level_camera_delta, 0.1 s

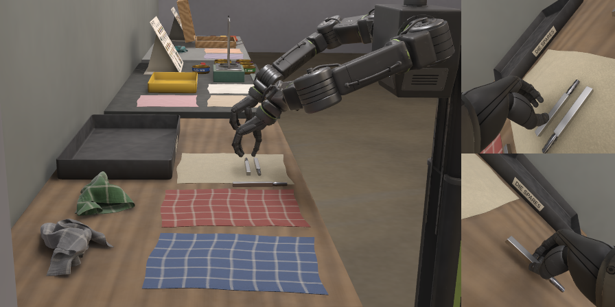R 42 524 2155, 0 100 0, -100 0 -5, 6, tips 13 30 104, 17 49 106, 3 49 106, -10 49 101, -24 44 92. L 57 516 1830, 0 100 0, 97 0 -23, 21, tips 13 -23 104, 18 -56 105, 3 -56 106, -10 -56 102, -23 -58 92. Base. Camera 570, 0 27 96, 100 -1 0

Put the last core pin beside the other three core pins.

R501492493500500500494t502521491i500486494m501494497r500500500l500500500 L503492476500517500501t500500500i500500500m500500500r500499500l500499500 B500500500
